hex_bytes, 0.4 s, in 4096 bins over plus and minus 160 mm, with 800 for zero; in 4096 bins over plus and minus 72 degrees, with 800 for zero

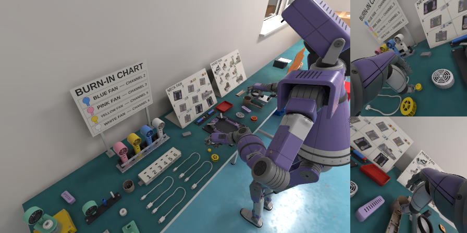R 543 784 1131, -22 92 32, -69 -38 62, 50, tips 15 14 124, 24 80 125, 6 80 125, -10 40 66. L 180 832 698, -28 95 15, 90 31 -29, 31, tips 15 -24 124, 24 -70 126, 7 -70 126, -10 -40 66. Base. Camera 899, -3 65 76, 100 5 0

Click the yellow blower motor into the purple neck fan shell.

8008008008008008007928008008008008008008008008008008008008068008D07257E27FFAC7800800800800800800800800800800800800800800800
